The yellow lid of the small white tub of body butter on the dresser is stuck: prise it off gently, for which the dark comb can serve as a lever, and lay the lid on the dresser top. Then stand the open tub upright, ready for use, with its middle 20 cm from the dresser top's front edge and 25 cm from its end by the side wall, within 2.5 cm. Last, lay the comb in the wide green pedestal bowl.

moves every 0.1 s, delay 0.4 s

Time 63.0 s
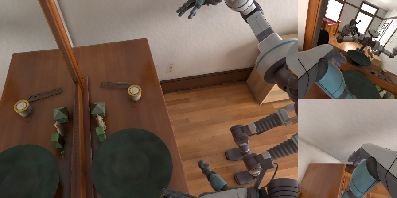C555 R549689519427549452471541586119t521486652i530630654m506630655e664725576 L526667296447557562578505562119t521513652i530370654m506370654e627739252

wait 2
R499500498
R496500496500499501500
R493500492501497501500
R491500489501496501500e491499500
R490500486501496501500e488498500
R488500483501495502500e488498500
R486500480501494502500e486497500
R484499478501493503500e484496499
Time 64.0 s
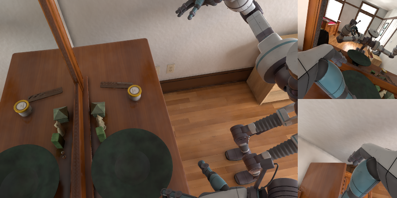C555 R547689517428549451468540586119t521486652i530630654m506630655e662725576 L526667296447557562578505562119t521513652i530370654m506370654e627739252

R483499475502493503500e481494499
R482500472502492503500e481493499
R482499468503491504500e479491498
R482499467503491504500e481489499
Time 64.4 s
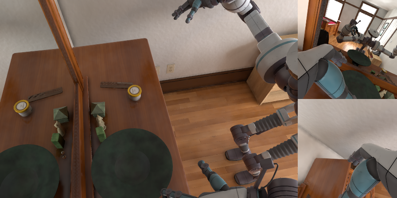C555 R542689509431548446461538584119t521486652i530630654m506630655e656723576 L526667296447557562578505562119t521513652i530370654m506370654e627739252

R483499465504490504500e478487497
R483500463504490504500e478486497
R484499462504490505500e480484497
R485500462505489505500e482481496
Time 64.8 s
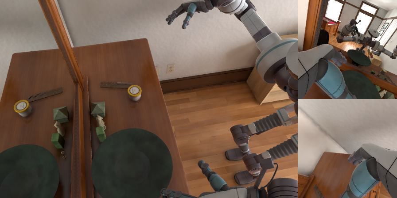C555 R534688497436547440449532580119t521486652i530630654m506630655e648719575 L526667296447557562578505562119t521513652i530370654m506370654e627739252

R487501462505489505500e484479497
R488501463506490505500e485476496
R490503464506490505500
R491504466507490504500
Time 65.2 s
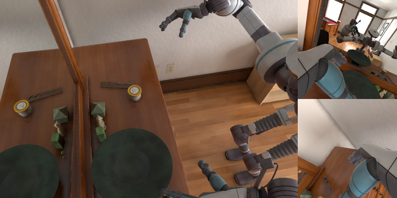C555 R528688481442548434437524573119t521486652i530630654m506630655e639712574 L526668296447557562578505562119t521513652i530370654m506370654e626739252

R492505470507490504500e490473495 Le500500500
R493506473507490505500e496470496
R494506474508490506500e498465495
R494508474510489506500e499460494
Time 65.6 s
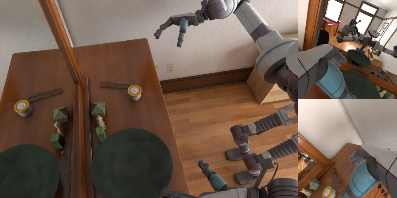C555 R523689466449551430425513565119t521486652i530630654m506630655e632702572 L526667296447557562578505562119t521513652i530370654m506370654e627739252

R495509479511490505500e502460494
R497510488509493504500e505466494
R498510495508494504500e508470495
R498509499508494504500e511470495
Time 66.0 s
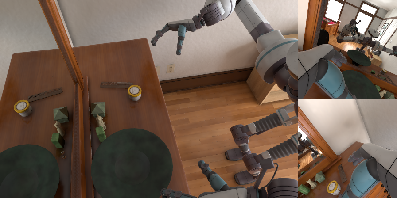C555 R521692456455555430417503556119t521486652i530630654m506630655e630689571 L527667297447557562578505562119t521513652i530370654m506370654e626739252

R499509503507495503500e513471494
R500509506507496502500e516472495
R500508510507497503500e517474495
R501508514507498503500e519475495
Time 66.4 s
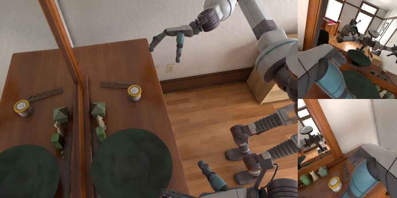C555 R520696451459561433412491546119t521486652i530630654m506630655e633676568 L526667296447557562578505562119t521513652i530370654m506370654e627739252

R502507517506498502500e521477495
R502506519506498502500e522479495
R502506520505499501500e522481496
R503505520505499501500e521483496
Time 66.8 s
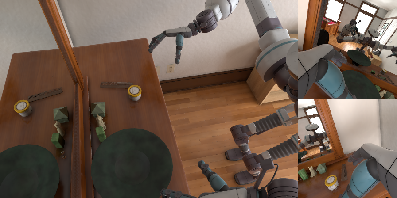C555 R519700454460566437410483540119t521486652i530630654m506630655e640665566 L526667296447557563578505562119t521513652i530370654m506370654e627739252

R504504521504500501500e521484496
R505504521504500501500e521486496
R505504520503500501500e520488496
R505503519503500501500e519490496
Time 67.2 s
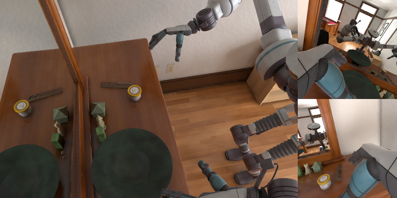C555 R520703462460570441409478536119t521486652i530630654m506630655e649658565 L526667296447557563578505562119t521513652i530370654m506370654e627739252

R504502517e517491496
R504502515502501501500e515493497
R504502513e512494497
R503501511e510495498
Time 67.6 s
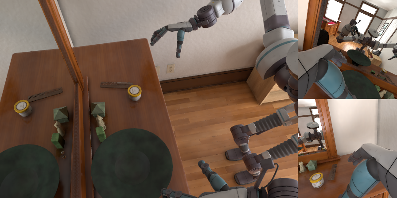C555 R522704471458572444410474534119t521486652i530630654m506630655e658653563 L526667296447557563578505562119t521513652i530370654m506370654e627739252

R503501509501500500500e508496498
R502501506e505497498
Re503499499
hold
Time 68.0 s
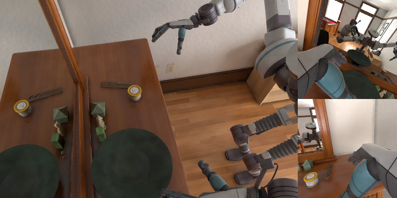C555 R524705477457573446410473534119t521486652i530630654m506630655e663651562 L526667296447557562578505562119t521513652i530370654m506370654e627739252

hold
R500500501
hold
R500500500
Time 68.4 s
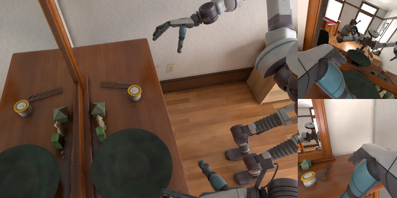C555 R525705479457573447410472534119t521486652i530630654m506630655e665651562 L526667296447557562578505562119t521513652i530370654m506370654e626739252

Li498500500m500512500
Li495500500m500542491
Li493500499m501567464
Li494500499m503559446
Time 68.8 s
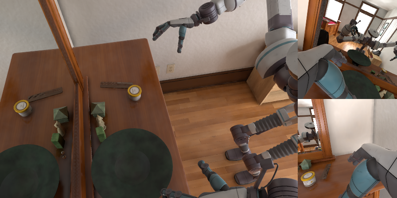C555 R525705479457573447410472534119t521486652i530630654m506630655e665650562 L526667296447557562578505562119t521513652i530370654m506370654e626739252

Lm501531455
Lm500508478
Lm501503491
Lm501501494
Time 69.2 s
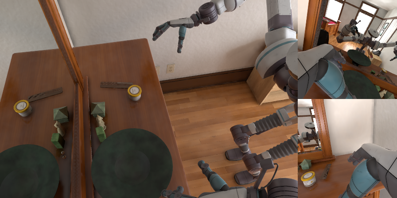C555 R525705479457573447410472534119t521486652i530630654m506630655e665650562 L526667296447557562578505562089t521514652i524371653m507437621e626739252

Lm501500495
hold
hold
hold
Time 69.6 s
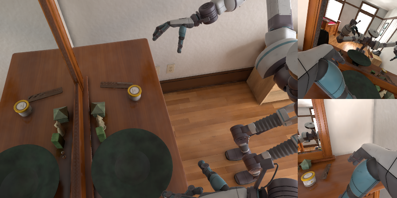C555 R525706479457573447410472534119t521486652i530630654m506630655e665650562 L526667296447557562578505562085t521514652i522371653m508446596e626739252

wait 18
R499500498501500499500 L500501502i500505502
R491499489504500497500t500503501i500497501m500496500e481495497 L498505512501499500500t500496501
R482498478507501495500t500507501i500493501m500493500e462496496 L495510524501497500500t500495501
R476500472508501493500t500510501i500490501m500490500e452496494 L492514531501496501500t500496501
R476500472508501493500t500511500i500490500m500489500e451494490 L492514531501497501500t500498500
R478498473508501493500t500505500i500497500m500495500e455486483 L495512529501497501500t500499500
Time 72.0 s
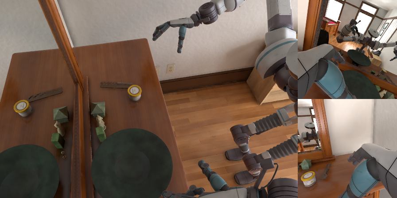C555 R524706479458574448410473534119t521486652i530630654m506630655e662649561 L527668297447557562578505562084t521514652i522373653m509446593e626739253

R480496473508500494500t500505500i500496500m500495500e461471471 L497511529501497500500
R478497469509500493500t500504500i500498500m500498500 L495513533502497500500
R472497464511501492500t500512501i500493501m500496500 L493515538502496501500
R474499466510501492500t500501500i500499500m500498500 L491518543502496501500
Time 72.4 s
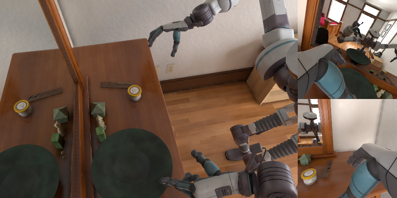C555 R515706468465583457408478532099t522498653i530617655m506618654e642645556 L524673309443556561575505566077t522509653i522376654m509446593e622743256

R485500480t500498500m500499500 L490520545502495501500
L491519549502495501500
R502498505 L494517553501495501500
L493517551501495501500e475507526
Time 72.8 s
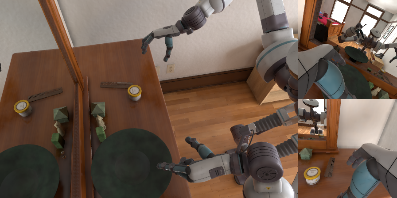C555 R505705455475592471406484530087t522506654i530613655m506615654e626625535 L521678324439554558571504570077t522508653i522376655m509446593e615746263

R500500500 L491520547502495501500e476506527
L490521546502495501500e476508530
L491520548502495501500e475508534
L491518550502495501500e475508536
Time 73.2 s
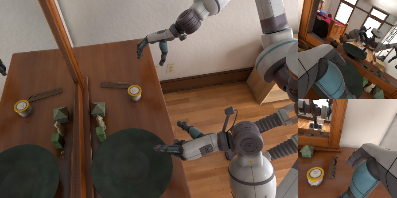C555 R504705453477593473406486530091t521502653i530614655m506614654e624624533 L518686344434551555566503575077t522508653i522376655m509446593e605750273

L492519549502495501500e476507537
L491519548502495501500e478507538
L491520547502495501500e480506538
L491519548502495500500e480506540
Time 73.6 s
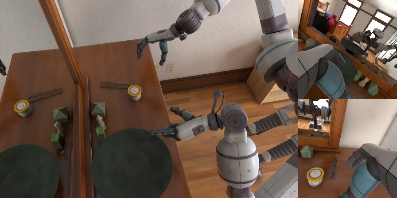C555 R503705453477593473406486530091t521502653i530615655m506614654e624624533 L514694363429548551559502580077t522508653i522376655m509446593e595754287

L491519549502495501500e482506541
L491519549502495501500e483505542
L491520548501495501500e485505542
L491520547502495501500e487505543
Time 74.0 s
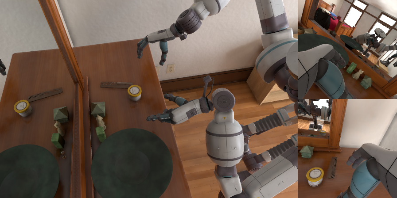C555 R503705452477593473406486530091t521502653i530615655m506614654e624624533 L510702382425546547553500585077t522508653i522376655m509446593e586757303

L491520547502495501500e490505542
L491523542502496501500e494507537
L489527531501497501500e499510525
L487530519e503513514
